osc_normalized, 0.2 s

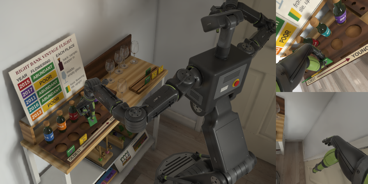R 364 -330 331, 0 0 -100, 96 -27 0, 96, tips 15 -12 123, 21 106 124, 4 106 125, -13 107 122, -28 104 102. L 297 582 101, -38 -3 -92, -87 -33 37, 1, tips 15 -37 124, 24 -52 126, 7 -54 125, -10 -43 56, -22 -42 51. Base. Camera -748 1101 1256, 60 -47 -65, -59 -81 4

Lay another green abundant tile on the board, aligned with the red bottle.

[-0.002, 0.000, 0.001, 0.000, 0.000, 0.000, -1.00, 0.000, 0.000, 0.000, 0.000, 0.000, 0.000, 0.000, 0.000, 0.000, 0.000, 0.000, 0.000, 0.000, 0.000, 0.000, -0.064, 0.040, -0.102, 0.004, 0.010, -0.002, 1.00, 0.000, 0.000, 0.000, 0.000, 0.000, 0.000, 0.000, 0.000, 0.000, 0.000, 0.000, 0.000, 0.000, 0.000, 0.000, 0.000, 0.000, 0.000]
